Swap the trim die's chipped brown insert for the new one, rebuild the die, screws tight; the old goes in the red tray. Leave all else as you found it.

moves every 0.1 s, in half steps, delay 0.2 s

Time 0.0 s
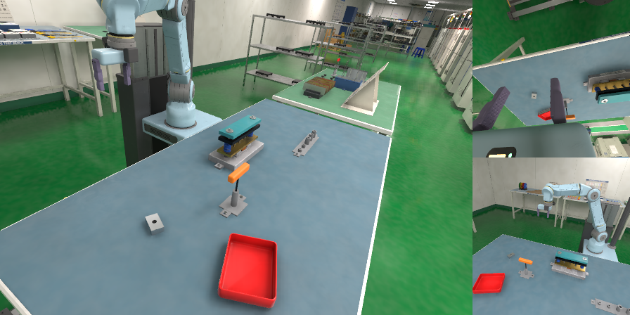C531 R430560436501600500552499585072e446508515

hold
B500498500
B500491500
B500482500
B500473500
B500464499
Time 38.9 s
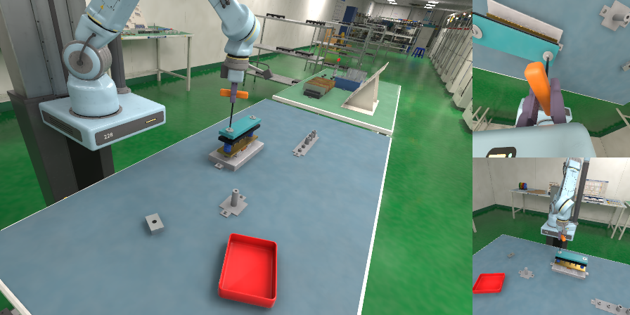C531 R507563438501600501498501400017e446467468

hold
hold
R504504500500450500500
R508504499500400500500
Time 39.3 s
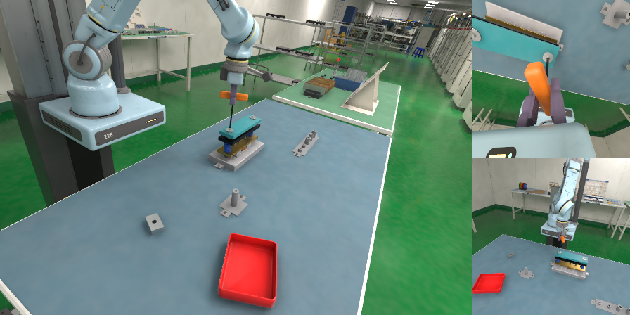C531 R507565438501600501497501400017e446468468

R508504501500380502500
R508504503500380502500
R507504505500380502500
R505504508500380502500
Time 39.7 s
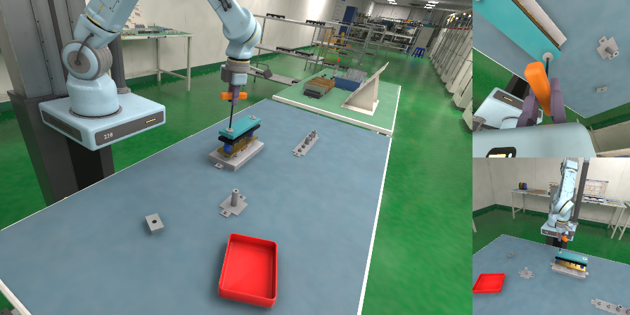C531 R508565438501600502552501415017e446468463

R503504508498378500500
R501504508498380500500
R501504508500380502500
R499504506498378502500
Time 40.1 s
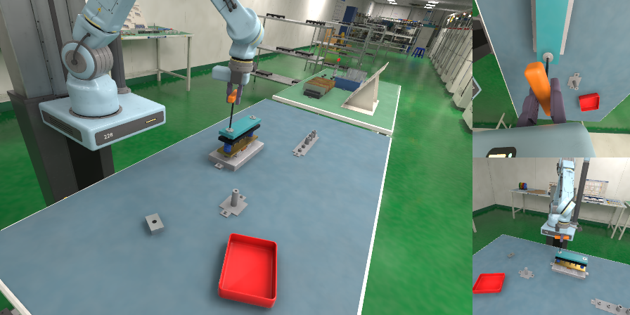C531 R509565439500600501599501487017e445468457

R497504506498380500500
R495504507498378500500e492502467
R494504505498376502500
R492504503500376500500
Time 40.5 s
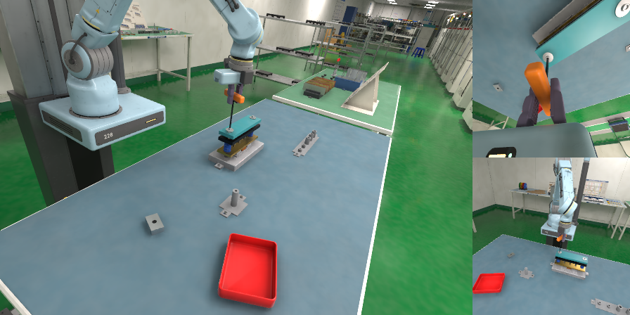C531 R509565441499600501573501568017e444468451

R492504501500382500500
R492504499498384500500
R494504497498384500500
R493504495500384498500
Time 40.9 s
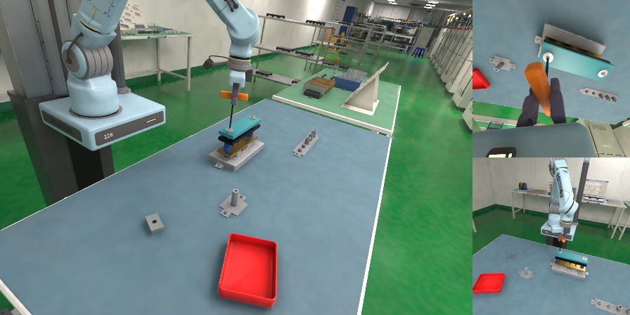C531 R508565442498600499492501600017e442468445

R495504494500384498500
R495504494500386498500
R497504492500386498500
R499504492500388498500
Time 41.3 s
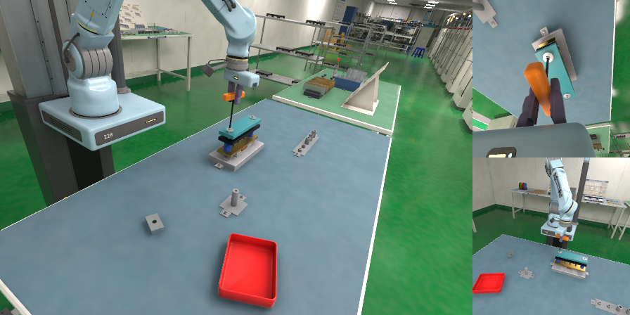C531 R506565442500600499420500560017e439468438

R501504492500390500500
R503504492500388500500
R503502494500408498500
R504494498502448498500
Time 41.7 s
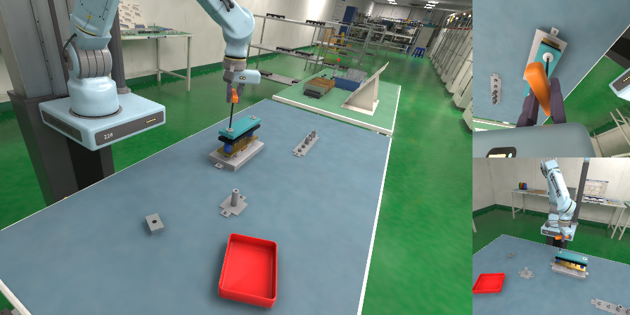C531 R505565440501600498402500481017e437470431

R502488500502500498500
R502488504500554498500
R501492508500592498500
R501498508500608500500
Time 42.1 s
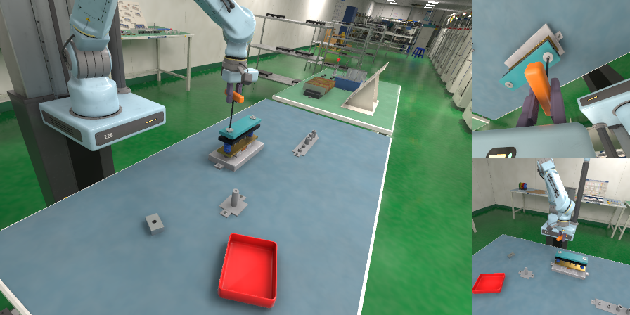C531 R505564439501600500416500446017e436471428

R501500506500608500500
R503500508500606498500e507494527
R505500506500606500500
R504500504500610500500
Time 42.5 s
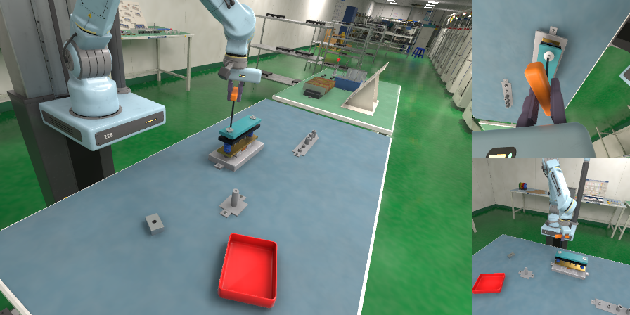C531 R506563441501600499402501518017e437468435

R507498505500612500500
R506498503500614500500
R508500499500614500500
R508500499500612500500
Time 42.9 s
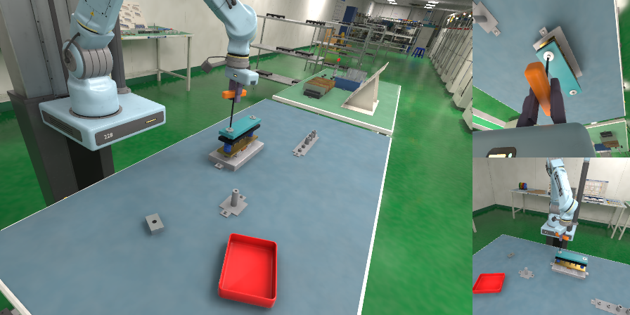C531 R507563442500600498446501584017e439467441

R508500499500612500500
R508500497500616500500
R505500493500618500500
R503500494500618500500
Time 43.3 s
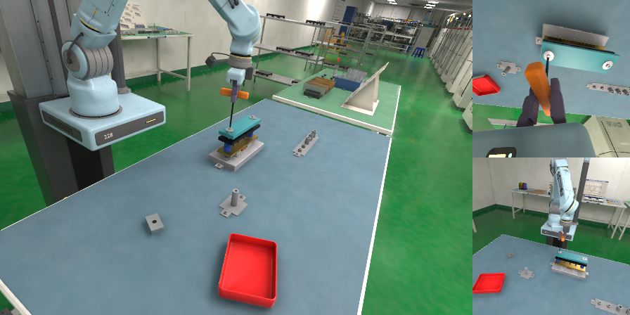C531 R509563442498600499527501596017e442467447

R503500492500616498500
R501500492500618498500
R499500492502618500500
R497500492502620500500
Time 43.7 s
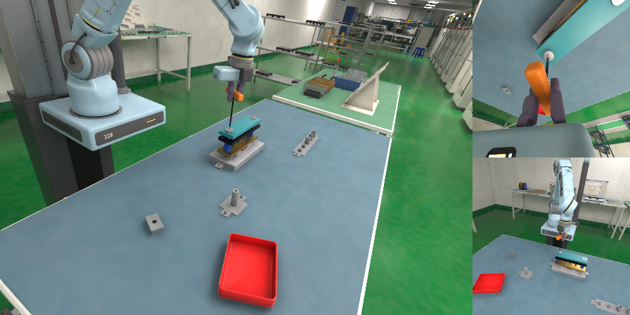C531 R510563440498600501592501540017e444467453

R495500492500620500500
R493500495500616498500
R494500497500612498500e498498522
R494498497500614500500
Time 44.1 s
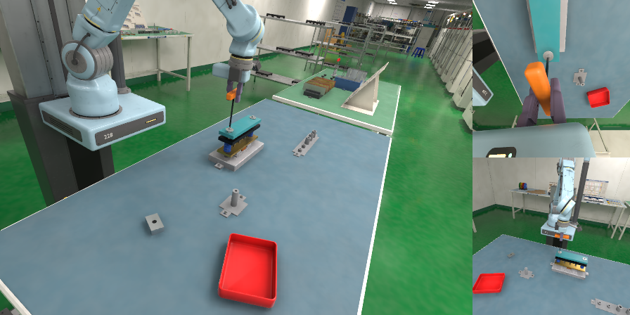C531 R509563439499600502588502453017e445467459

R494498497500612500500
R492500501500598498500
R496502500500556498500
R498504498
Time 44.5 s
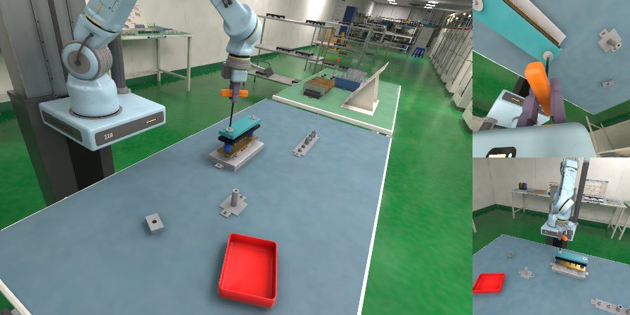C531 R508563438501600502522501402017e445467465

R500510500
R500514500
R500508500500500500500
hold
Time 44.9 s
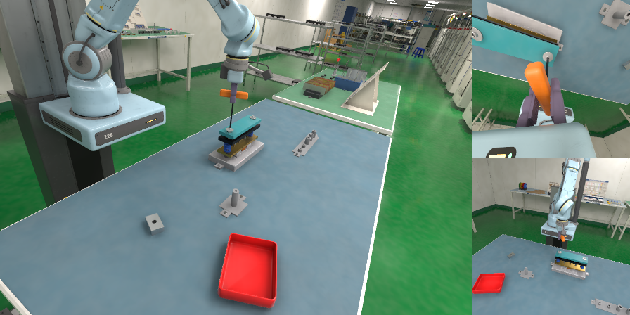C531 R507564438502600501497501400017e445467467

hold
R504504500500454500500
R506504501500406502500
R508504501500388502500
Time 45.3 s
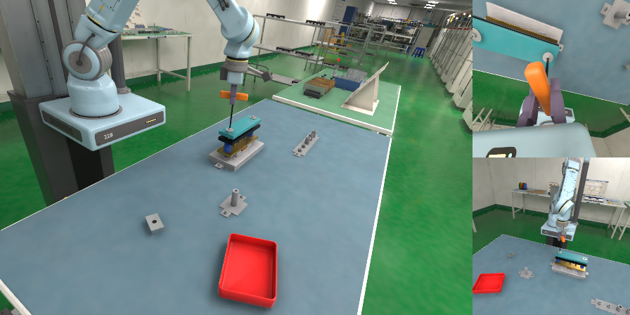C531 R507565438502600501501501400017e446468467

R506504503500388502500
R506504503500388500500
R505504506500388502500
R505504508498386502500
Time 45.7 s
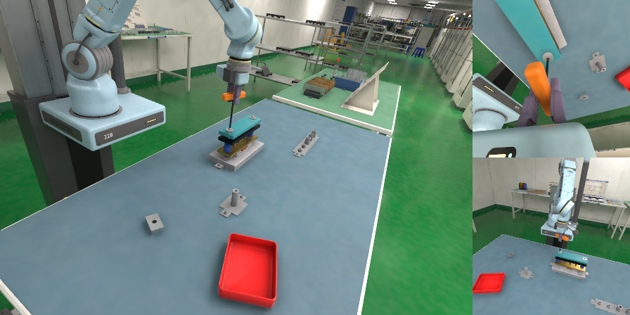C531 R509565438501600502573501432017e445467461

R503504508498386502500
R501504506500386500500
R499504506500386500500
R497504506498384500500
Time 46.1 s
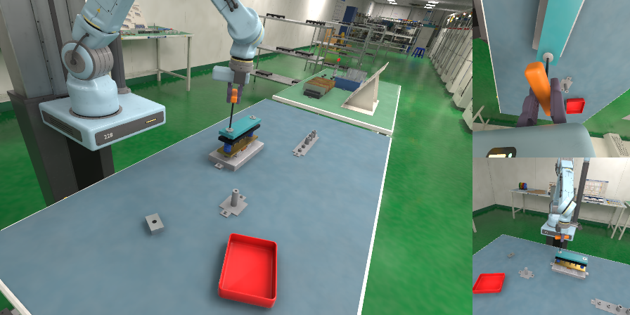C531 R510565440499600501600501508017e445468455

R497504506498386500500
R496504504498388502500
R494504503498386500500e492502469
R492504503498384500500
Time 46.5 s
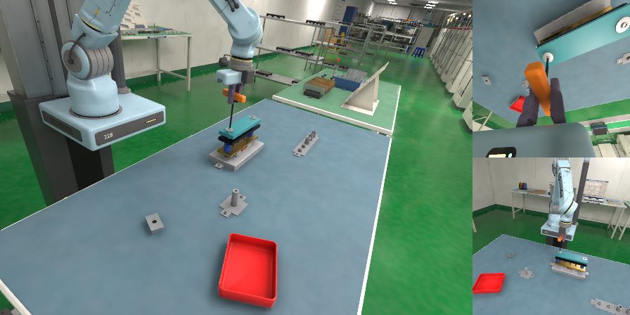C531 R509565441498600501561501579017e443468450

R492504501500386500500
R494504499498388500500
R494504497500386498500
R493504495500386498500
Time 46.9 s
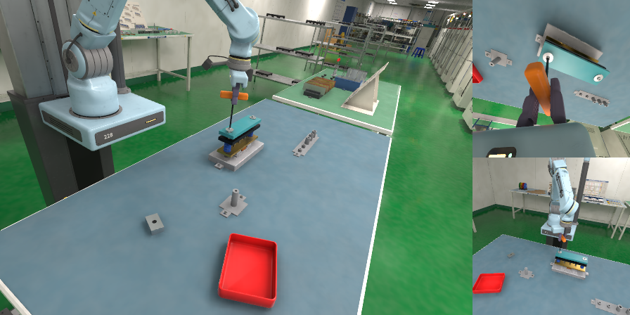C531 R508564442498600499482501598017e442468444

R495504494500386498500
R497504494498386498500
R497504492500388498500
R499504492500390498500
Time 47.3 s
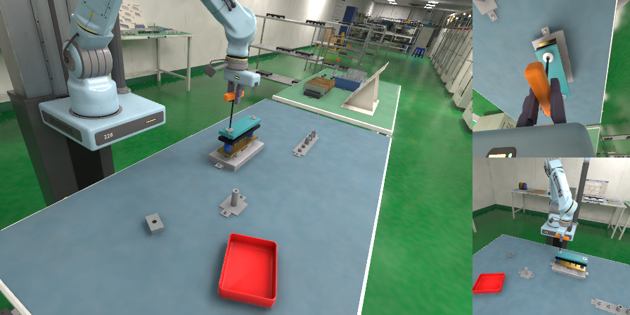C531 R506564441500600498414501552017e439468438

R501504492500388500500
R503504492500392500500
R503506492502392498500e495520452
R505506493502390498500e496522450
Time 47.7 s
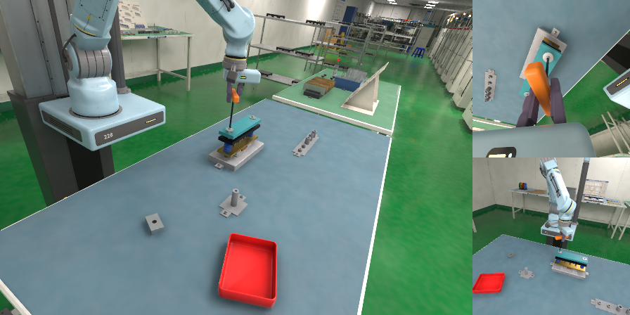C531 R505564440500600498403500474017e437470431

R506506495502394500500e501536436
R506500497500428500500e497534440
R502490498502476500500e494520462
R500488502e494506487
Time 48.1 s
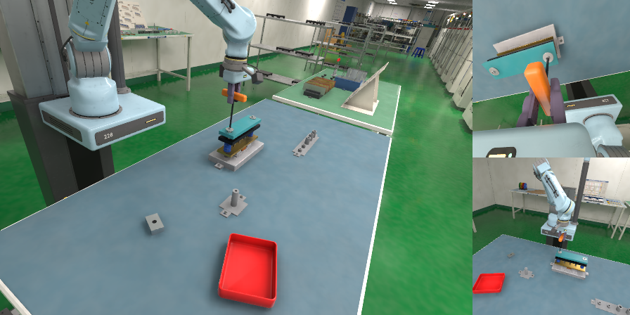C531 R506564438501600499448500414017e436475421

R500492502
R500498500500502500500
hold
R500500500
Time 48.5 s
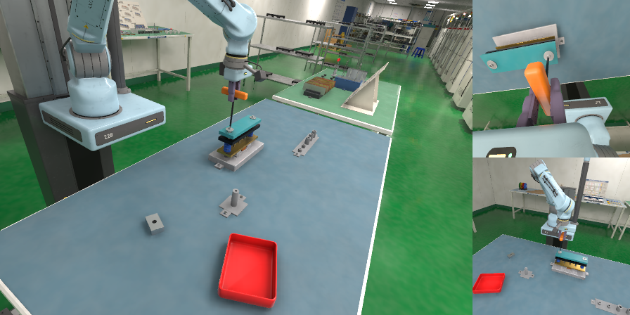C531 R506563439501600500451501413017e435477416

hold
R502500502500514500500
R505498506500532500500
R507494511502560500500
R510492517502586498500
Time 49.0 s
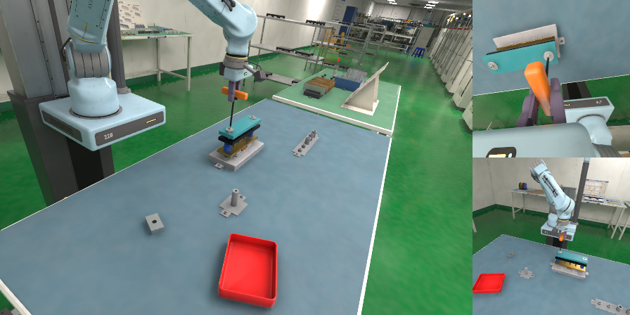C531 R506563439501600500447501415017e436477417

R512490519502602500500
R512490519502606500500
R512492519502606500500
R512490519502604500500e510488535
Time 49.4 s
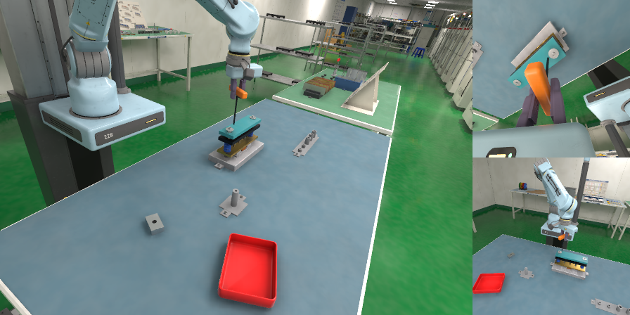C531 R508561442502600501409502458017e437474423

R514490521502606500500e510490535
R512492519502608500500e510490537
R512490521502610500500e511490541
R512490521502610500500e511490541
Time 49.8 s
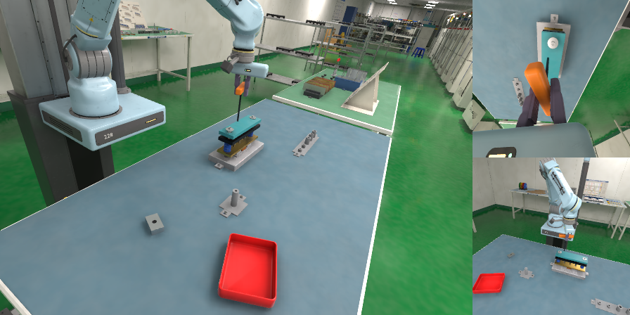C531 R511559446502600500406502535017e439471431

R512490521502610500500e510492539
R512490521502612500500
R512490519502610502500
R512492519502608502500
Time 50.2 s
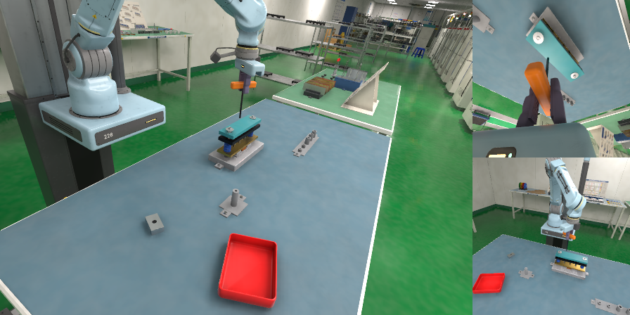C531 R514557450502600500463501593017e441469440

R514492521502608500500
R512490521502608500500
R512490521502608500500
R514492519502610500500
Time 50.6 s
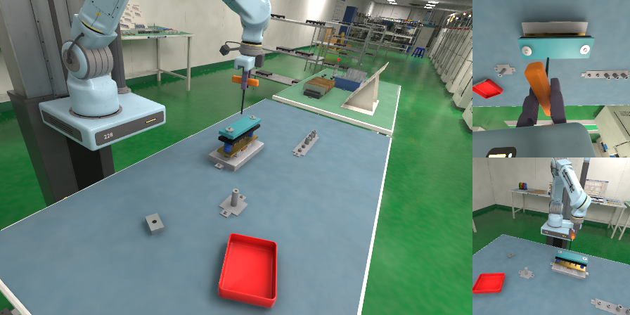C531 R517555454501600500543499590017e444468448

R512492521502612500500
R512490521502610500500e507502527
R512490521504608500500
R512494519504610500500
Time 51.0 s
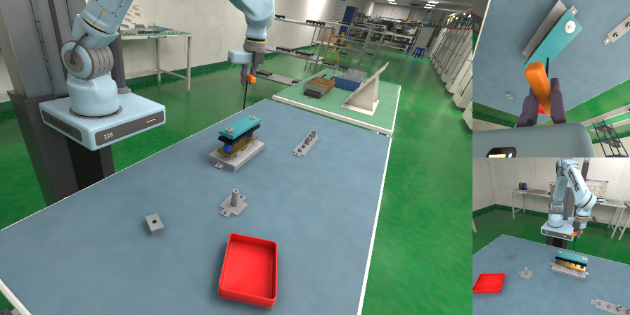C531 R520554459501600500596499529017e445468456

R512494521502608500500
R512494521502604500500
R514496521502604500500
R512500519502604500500
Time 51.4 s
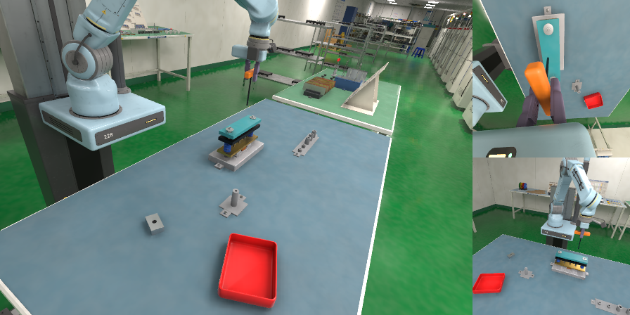C531 R522552463501600501587500450017e447468463

R512506519502604500500
R514512521502598500500
R515534525502562500500
R515552525500526498500
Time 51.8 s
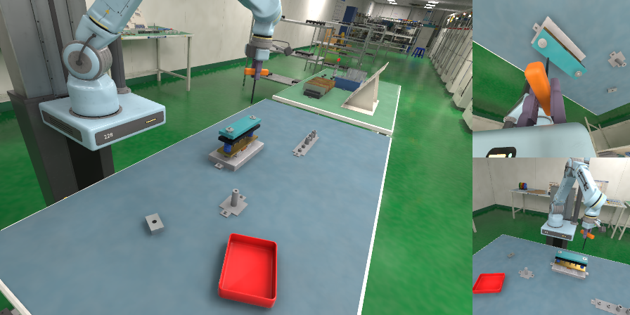C531 R525552467501600501526501404017e449470471

R510550515
R503536506
R500520500
R500508500
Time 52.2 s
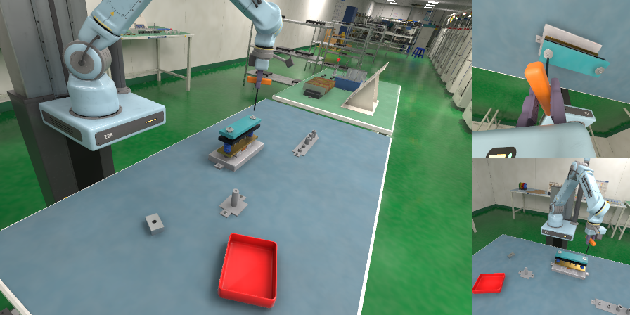C531 R528561472501600501497501400017e454474475

hold
hold
R500500500
hold
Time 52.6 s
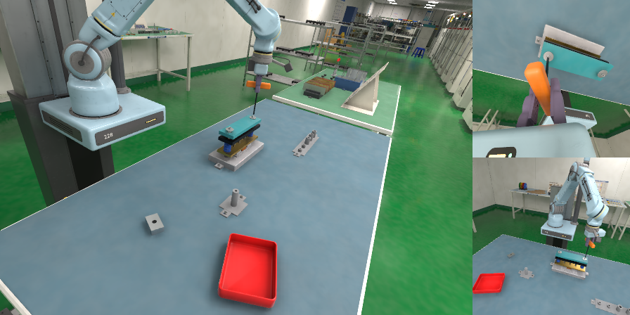C531 R528564472502600501498501400017e455475475

hold
R498504500502502500500
R498508498
R498510498e503502492
R500514500
hold
R500504500
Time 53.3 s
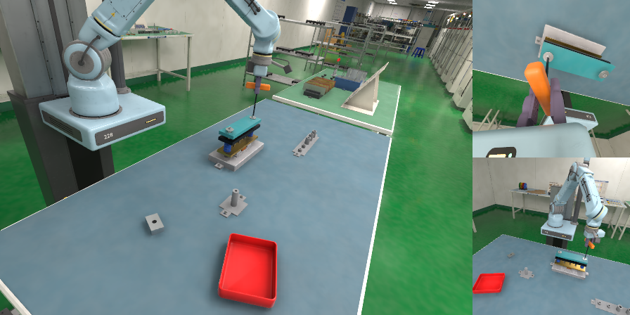C531 R528565472502600502497502400017e455475475

hold
hold
R502504500500486500500
R502504500500472500500
R502504500500466500500
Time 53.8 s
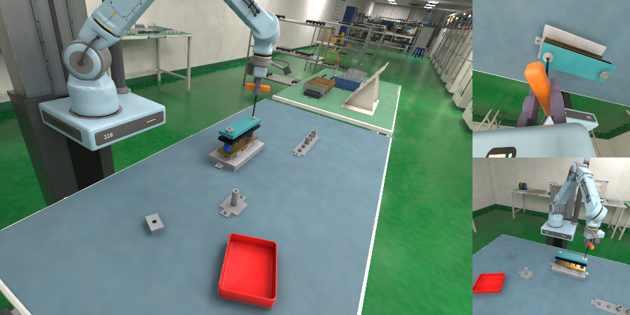C531 R528566472502600502498502400017e456475474

R502504500500464500500
R502504502500458502500
R504504502500452502500
R504504504500446500500
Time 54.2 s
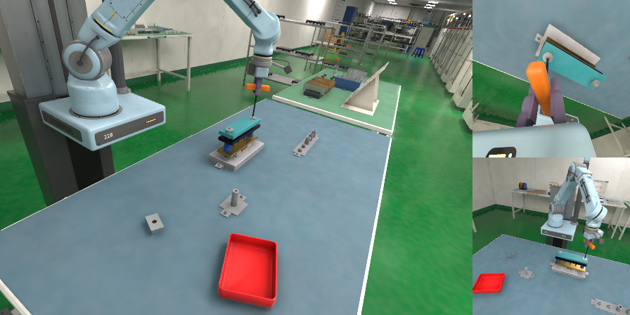C531 R528566471502600502521501402019e456475472

R504504504500436500500
R505504506500412500500
R505504508500388502500
R505504509500378502500e512510460
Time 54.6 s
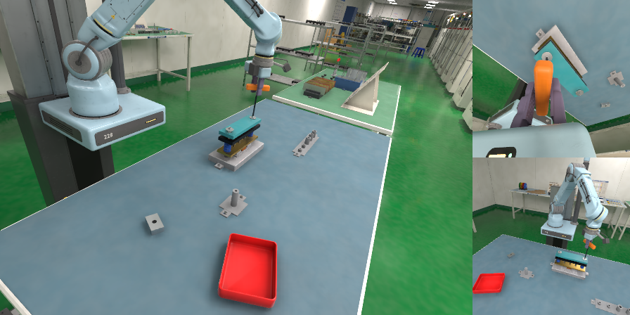C531 R529566471501600502557501418023e457476470

R503504510500378502500
R501504508500382502500
R501504510500380502500
R499504508500382502500
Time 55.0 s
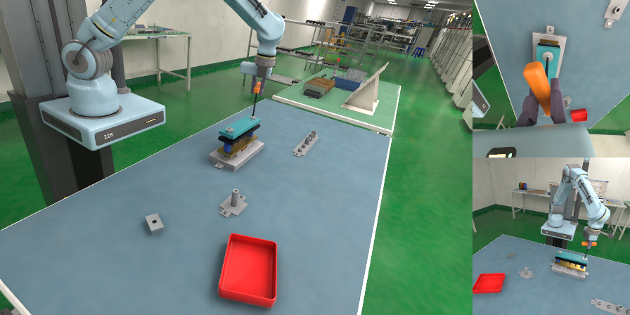C531 R530566473499600501599501489017e459478463

R497504508500384502500
R495504507500384502500
R493504507498384502500e505510471
R491504505498384502500
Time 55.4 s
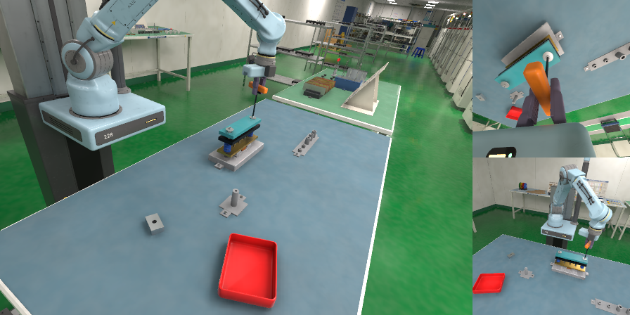C531 R530566475499600500572501569017e460479458

R490504501498384502500
R490504499498382504500
R492504497498384502500
R491504495498388502500
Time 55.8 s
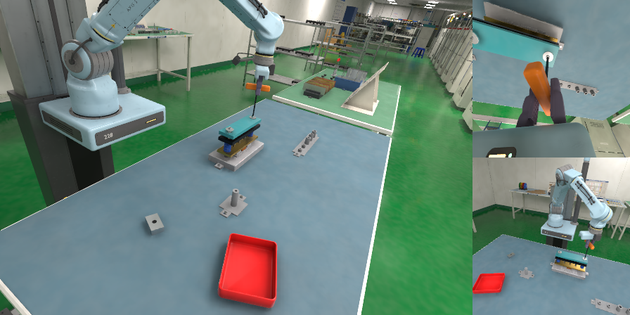C531 R529566476500600499494501600017e460480452

R491504495498388500500e500508468
R493504493498390500500e500510468
R495504492498390500500e501510470
R497504490498392500500e501512470
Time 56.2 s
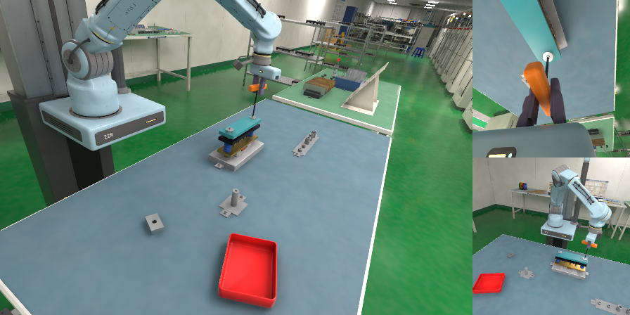C531 R527565476500600499422501563017e460482446

R499504490498394500500e501512470
R501504490498396498500e501512470
R501504490500398498500e502516468
R503502492500414498500e502518468
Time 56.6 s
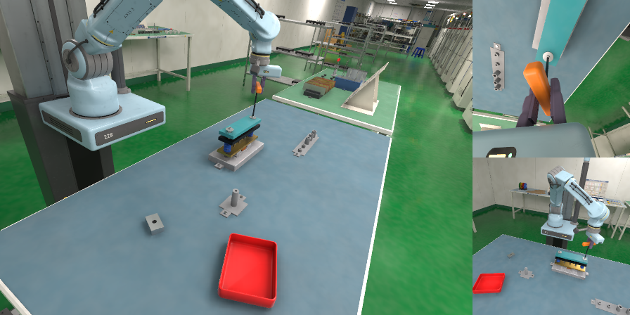C531 R526565474501600499401501488017e460484440

R504494496500450498500
R504488498
hold
R502490500
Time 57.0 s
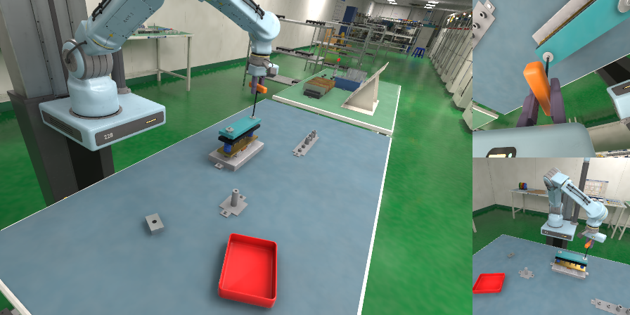C531 R526565473501600500418501443017e460487434

hold
hold
R498500504500544502500e494476537
R499500506502586500500e490464557
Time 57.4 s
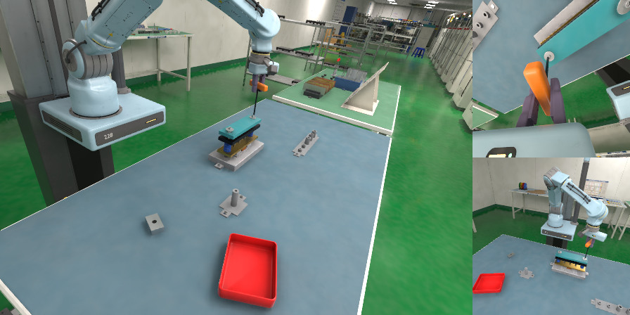C531 R527564473503600500418502442017e460486434

R501498510502602498500
R503500506502602500500
R505500506502606500500
R505498506500606500500
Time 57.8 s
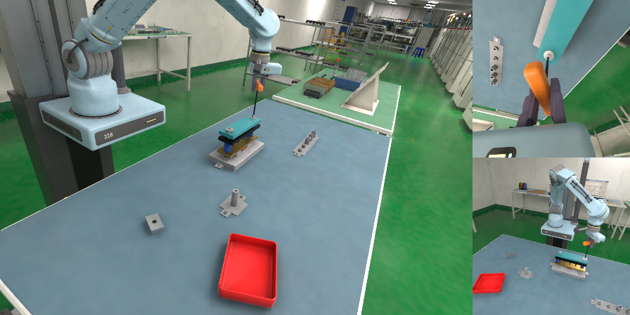C531 R527564474502600499400502499017e458481442

R504500504500606500500
R506500503500610500500
R506498503500614500500
R508498501500614500500
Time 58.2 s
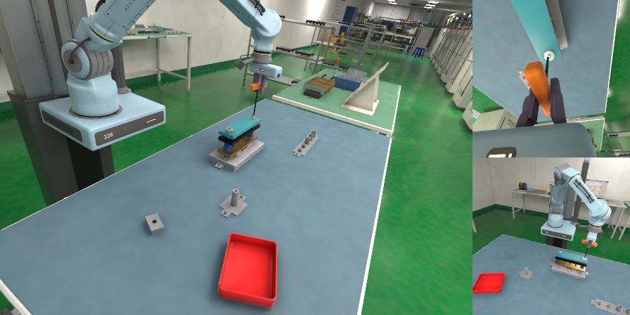C531 R528564475501600499430502571017e458479449

R508502499500612500500
R508502497500614500500
R506498495500614500500e502500522
R505498493500612500500
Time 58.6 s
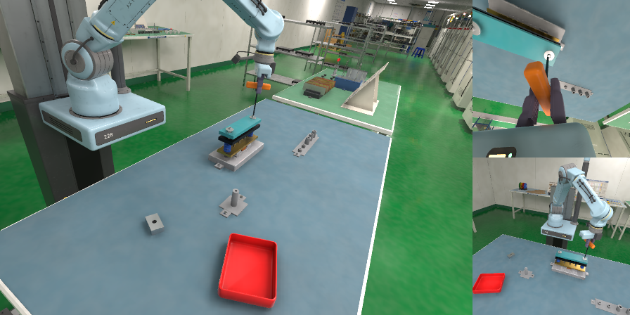C531 R529564475499600498507502600017e459478457

R503500494500612500500
R501500494500612500500
R501500492500612498500
R501500492502612498500
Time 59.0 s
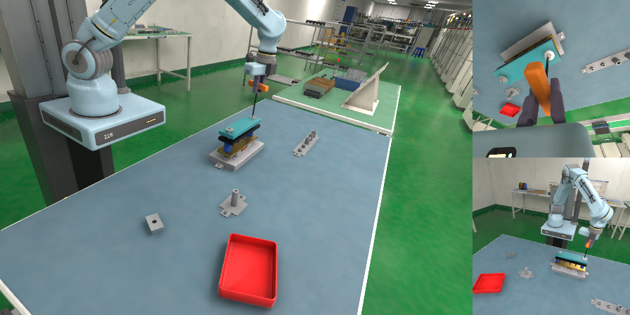C531 R530564474498600499580502560017e459478462

R497500494502612500500
R495498492500612500500
R493498495500612500500
R493500495500612498500e492494521
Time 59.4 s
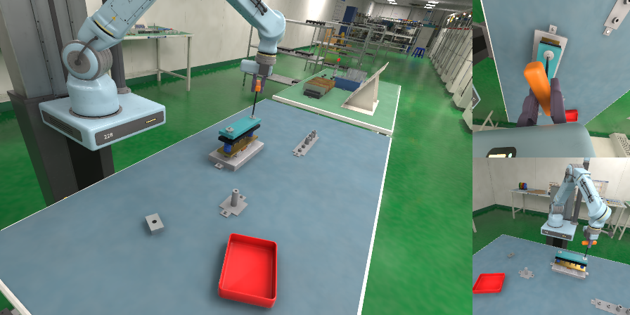C531 R530564473498600501598502480017e458477468

R494500497500614498500
R494500497502616498500
R492498501502612498500
R492500501500596500500
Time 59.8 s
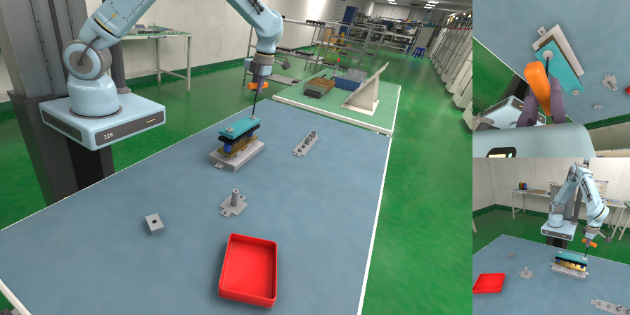C531 R529564472500600502550502413017e457476473

R496500500500554500500
R500506500
R500510498
R498512500
